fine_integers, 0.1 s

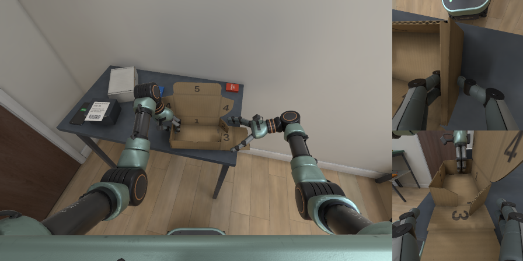R 541 -158 821, 3 92 -40, 100 -4 0, 126, tips 0 -80 143, 12 78 144, -12 78 144. L 574 107 805, 0 -27 -96, 3 96 -27, 3, tips 0 6 141, 12 -14 144, -12 -14 143. Base. Head 0 55. Camera 123 -1 1445, 57 0 -82, 0 -100 0
54100,-15810,82075,-15386,-14820,-10073,12610,0,-7964,14261,1152,7810,14405,-1151,7799,14439,57369,10732,80538,492,31092,-4289,310,0,605,14066,1152,-1397,14362,-1152,-1431,14329,0,0,0,-14,9599

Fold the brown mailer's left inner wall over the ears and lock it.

53995,-17068,82252,-15556,-14868,-10019,12610,0,-7973,14255,1151,7823,14391,-1151,7855,14404,57342,10620,79834,466,31138,-4294,0,0,-902,13268,1151,74,13814,-1152,255,13557,2,-7,0,-3,9601
